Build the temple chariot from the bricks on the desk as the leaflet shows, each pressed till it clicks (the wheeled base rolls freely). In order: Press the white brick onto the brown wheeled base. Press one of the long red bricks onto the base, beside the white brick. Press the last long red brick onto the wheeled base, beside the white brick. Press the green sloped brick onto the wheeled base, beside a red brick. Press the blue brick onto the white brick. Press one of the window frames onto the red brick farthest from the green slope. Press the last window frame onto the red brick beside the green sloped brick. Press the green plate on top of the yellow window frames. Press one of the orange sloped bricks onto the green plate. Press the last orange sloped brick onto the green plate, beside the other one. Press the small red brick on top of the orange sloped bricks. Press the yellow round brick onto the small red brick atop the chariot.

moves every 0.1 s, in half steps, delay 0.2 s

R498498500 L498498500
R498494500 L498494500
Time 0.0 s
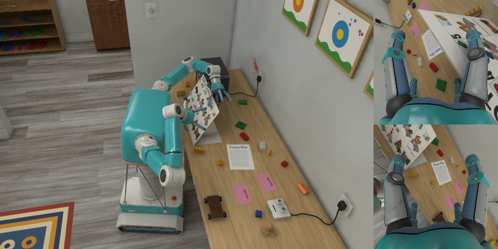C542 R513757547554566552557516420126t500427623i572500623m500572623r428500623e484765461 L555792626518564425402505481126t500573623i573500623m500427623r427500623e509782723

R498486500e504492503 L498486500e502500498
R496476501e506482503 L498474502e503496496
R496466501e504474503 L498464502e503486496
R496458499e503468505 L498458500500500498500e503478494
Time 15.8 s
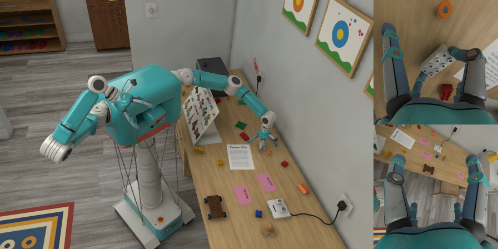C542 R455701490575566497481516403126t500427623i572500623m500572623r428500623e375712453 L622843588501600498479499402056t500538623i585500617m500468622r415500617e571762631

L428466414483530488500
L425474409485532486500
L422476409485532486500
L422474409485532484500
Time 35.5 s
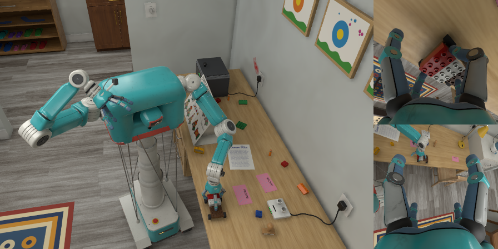C542 R433701489572566477457516411126t500427623i572500623m500572623r428500623e347712474 L536842487503600500599497514060t500541622i575500622m500467622r425500622e554785557

L500492500t500515501i513500493m500478501r487500493
L499484502t500522501i513500493m500473501r487500493
L503452502497498498500t500523500i513500492m500473500r487500492
L511418506494496495500i510500493m500480500r490500493
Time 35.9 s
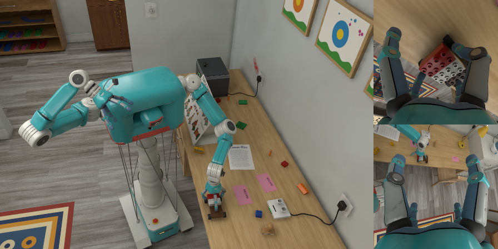C542 R433701489572566477457516411126t500427623i572500623m500572623r428500623e347712474 L536842487502600500599498514072t500546622i578500620m500461622r422500620e554784557

L525398517488494493500m500489499
L536390528485490490500t500502500i504500497r496500497
L546388536483486489500t500501500r498500498e559452538
L549392538480484490500i501500499e561444543
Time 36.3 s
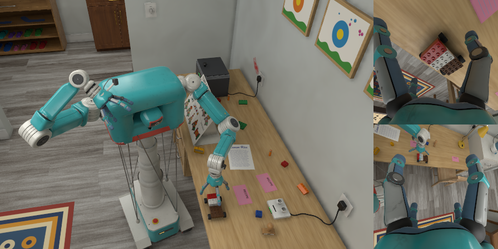C542 R433701489572566477457516411126t500427623i572500623m500572623r428500623e347712474 L539826488506600494598495517126t500572623i594500610m500428623r406500611e560780559

L550392539480484490500e558438546
L549392541480486490500e554432548
L548392540479486491500i502500498r498500498e546436551
L549392538479486491500r498500498
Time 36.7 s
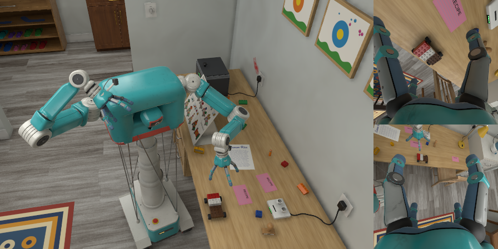C542 R434701489572566477457516411126t500427623i572500623m500572623r428500623e347712474 L550802496515597481595491530126t500573623i595500610m500428623r407500611e574768568

L550394539479486491500r498500498
L550396539478486493500r498500498
L549396538478486493500r496500496
L546402536479488494500
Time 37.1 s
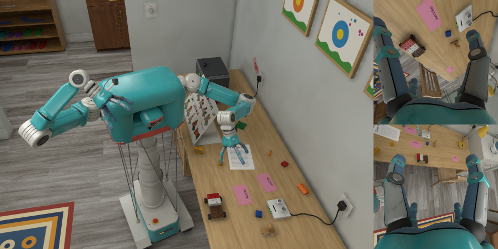C542 R434701489572566477457516411126t500427623i572500623m500572623r428500623e347712474 L561779504525591467591490541126t500573623i595500610m500427623r408500612e582755580

L536420528484490495500
L528440522487492495500
L516464512
L503488505497498500500
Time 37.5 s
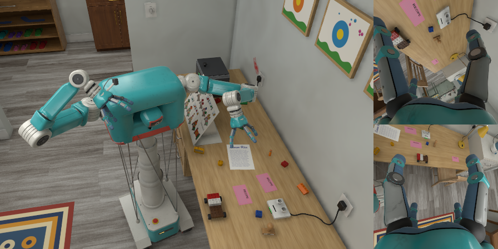C542 R434701489572566477457516411126t500427623i572500623m500572623r428500623e347712474 L570760510531585457586493550126t500573623i595500610m500427623r408500612e586745590

hold
L500498500500500500500
hold
L499498502 B493500504
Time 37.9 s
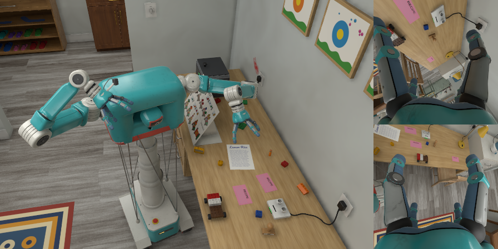C542 R434701489572566477457516411126t500427623i572500623m500572623r428500623e347712474 L573754512534582454585495553126t500573623i595500610m500427623r408500612e586743593

B482500512
B470500521
L496494512 B459500529
B450500537
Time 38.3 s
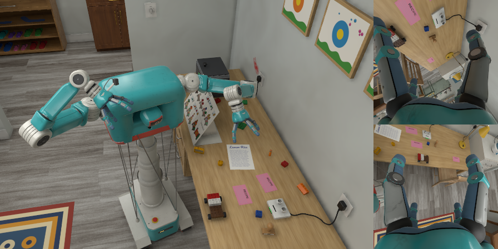C542 R434701490572566478457517411126t500427623i572500623m500572623r428500623e347712477 L573754514534582455584494553126t500573623i595500610m500427623r408500612e584743598

R500498503 B444500544
L500496503 B439500549
B438501552
B440501554
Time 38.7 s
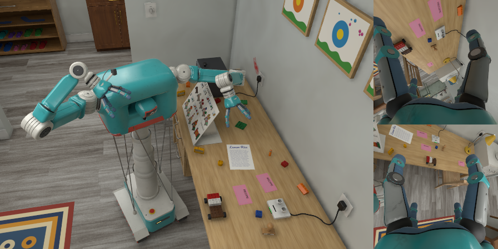C542 R430701510573566484465516408126t500427623i572500623m500572623r428500623e345712487 L566754547538582457579494561126t500573623i595500610m500427623r408500612e572743628

B445501556
B452501554
B461501549
B472501543
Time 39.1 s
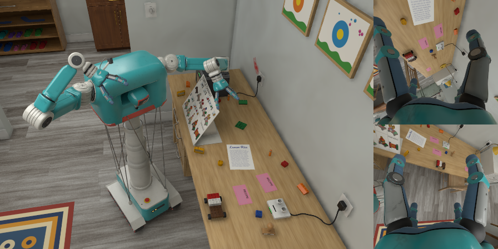C542 R423701533575566491474516405126t500427623i572500623m500572623r428500623e342712501 L556753583542582461573495568126t500573623i595500610m500427623r408500612e554743664

L502500496 B484502535
hold
hold
R498498497 L498498494
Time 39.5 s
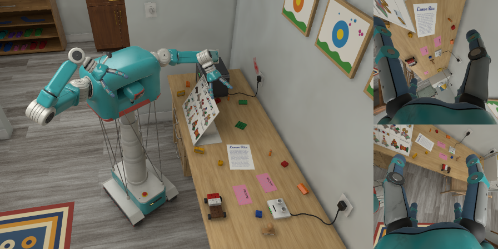C542 R421701543575566496481516403126t500427623i572500623m500572623r428500623e343712506 L550753602545582464568494573126t500573623i595500610m500427623r408500612e542743685

hold
hold
L500498503
hold
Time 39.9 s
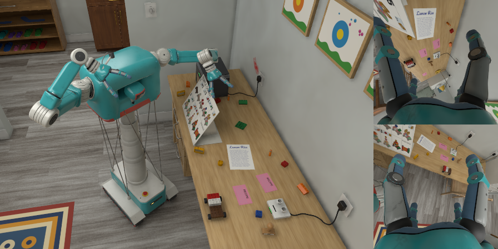C542 R424701544575566499484516403126t500427623i572500623m500572623r428500623e346712505 L551754606546582466566494575126t500573623i595500610m500427623r408500612e541743687

hold
hold
Lr497500497 B500500500
Li499500501r499500500
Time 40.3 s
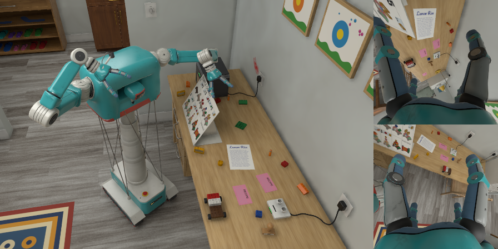C542 R424701544575566499484516403126t500427623i572500623m500572623r428500623e346712505 L551754606546582466566494575126t500573623i595500610m500427623r408500612e541743687

Li491500506r507500504
Li483500511r514500509
Li481500510r517500509
Li486500507
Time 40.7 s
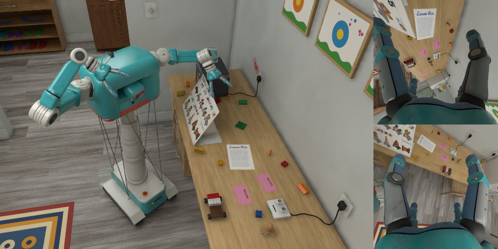C542 R424701544575566499484516403126t500427623i572500623m500572623r428500623e346712505 L551754607546582466566494575126t500573623i592500612m500427623r410500614e541743688

hold
hold
Li499500501
L505502504502502499500
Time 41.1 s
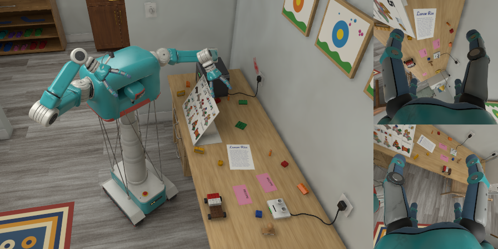C542 R424701544575566499484516403126t500427623i572500623m500572623r428500623e346712505 L551754607546582466566494575126t500573623i574500622m500427623r426500622e541743687

L530522515510516498500
L559544532520530498500
L574558546527538496500
L578566555528544495500
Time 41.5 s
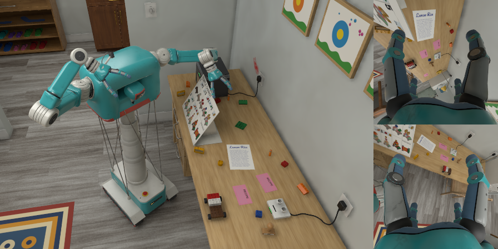C542 R424701544575566499484516403126t500427623i572500623m500572623r428500623e346712505 L554756608545583466570491571126t500573623i573500623m500427623r427500623e540744690

L574570560528546495500
L569570566527548496500
L562568574528548498500
L554568580528550498500
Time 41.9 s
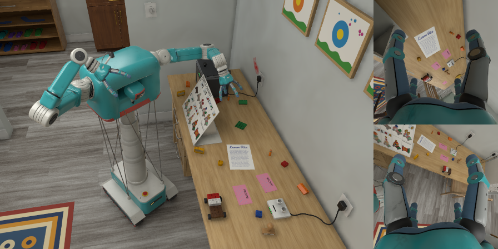C542 R424701544575566499484516403126t500427623i572500623m500572623r428500623e346712505 L571771620537588471588477542126t500573623i573500623m500427623r427500623e536744703

L542570588525550497500
L531570593522550499500
L521568595522550499500
L512566597520550501500
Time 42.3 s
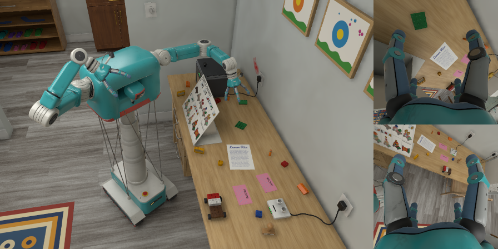C542 R424701544575566499484516403126t500427623i572500623m500572623r428500623e346712505 L583787637528593477596472502126t500573623i573500623m500427623r427500623e531742712

L500566598520550503500
L492568596520550503500
L479570595517552503500
L467568592515552504500
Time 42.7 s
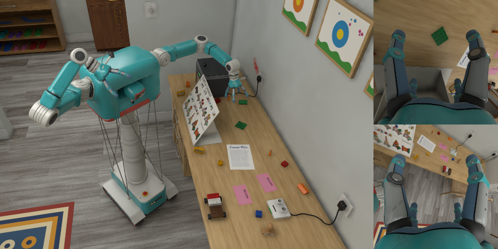C542 R424701544575566499484516403126t500427623i572500623m500572623r428500623e346712505 L585803659519597483589476462126t500573623i573500623m500427623r427500623e526739720

L452566585515550504500
Re500500500 L444566581513548505500e473498531
L441568573510546508500
L446570565509540506500
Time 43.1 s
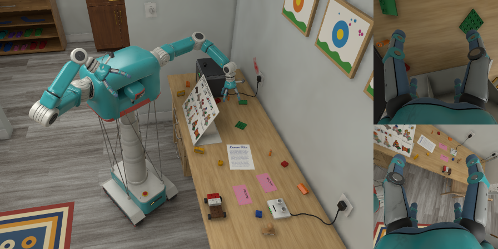C542 R424701544575566499484516403126t500427623i572500623m500572623r428500623e346712505 L578819680510599489569485429126t500573623i573500623m500427623r427500623e521737727

L460562548505528504500
L477552526504518502500
L491530511
hold
